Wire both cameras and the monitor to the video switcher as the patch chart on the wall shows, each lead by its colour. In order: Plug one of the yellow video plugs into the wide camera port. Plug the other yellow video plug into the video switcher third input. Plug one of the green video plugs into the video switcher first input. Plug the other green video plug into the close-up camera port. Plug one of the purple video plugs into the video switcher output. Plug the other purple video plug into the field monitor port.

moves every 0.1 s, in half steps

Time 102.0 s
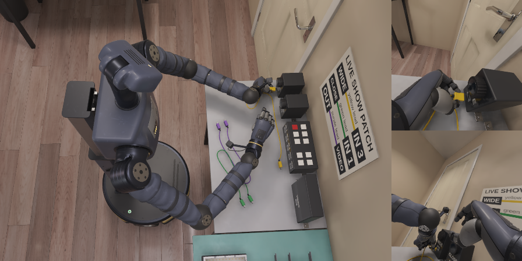C568 R575835404523543587530412536015t515526624i515567626m507543574r490540566l478539559e508828293 L600872455578563506525479405003t505466623i517441625m507455562r489457556l478458551e496839460

L504500501490486493500
L504498501495494494500
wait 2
L498500499500500500500
hold
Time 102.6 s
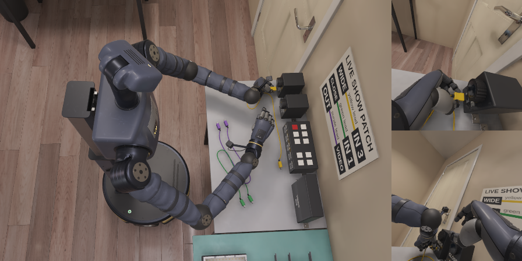C568 R575835404523544587530412536015t515526624i515567626m507543574r490540566l478539559e508828293 L601872455579561508528475407003t505466623i517441625m507455562r489457556l478458551e497839458

hold
L502498501
L504498501500498500500
L506500502
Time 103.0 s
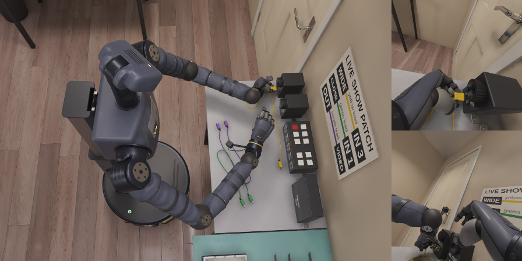C568 R575835404523544587530412536015t515526624i515567626m507543574r490540566l478539559e508828293 L601872455579561508529475408003t505466623i517441625m507455562r489457556l478458551e497839458

L506500500499500498500
L508500500495498496500
L513500500492496498500
R502500499 L511498497
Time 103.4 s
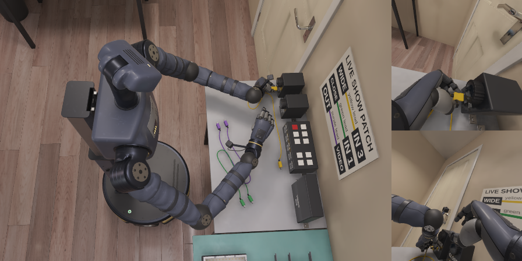C568 R575835404523543587530412536015t515526624i515567626m507543574r490540566l478539559e508828293 L602872456580560508531471409002t503465622i517441625m507455562r489457556l478458551e498839457

R502500499
hold
L507500496
L509500496498500499500
L516500494492496498500
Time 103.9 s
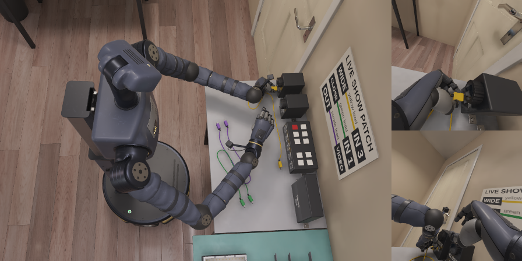C568 R575835404523544587530412536015t515526624i515567626m507543574r490540566l478539559e508828293 L602872456580560508531471410002t503465622i517441625m507455562r489457556l478458551e498839457

R502502499 L521500492488494497500e512502472
L524498490488496497500e509504469
L524498490490498497500e509500476
L524498488495498496500
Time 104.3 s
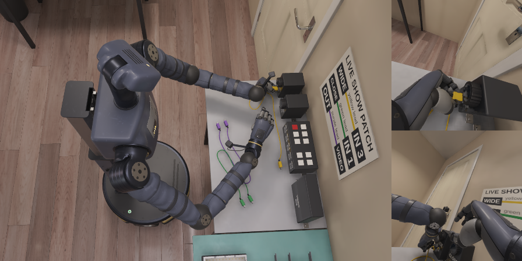C568 R575835404523543587530412536015t515526624i515567626m507543574r490540566l478539559e508828293 L604872456580560507535464414001t501463622i517440625m507455562r489457556l478458551e499840452

L525500484497500497500
L522504483497502497500t517469487i505535482
L520504483497502497500
L518504487497502497500
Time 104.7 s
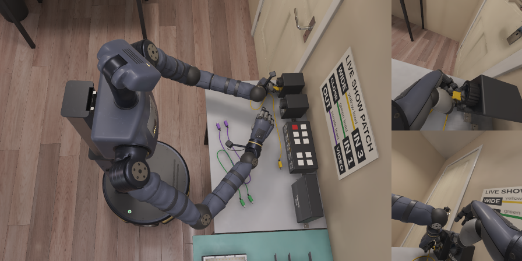C568 R575835404523544587530412536015t515526624i515567626m507543574r490540566l478539559e508828293 L605872455580559508536462415000t501461621i517439626m507455562r489457556l478458551e500839451

L517504490
hold
L518502489
hold
hold
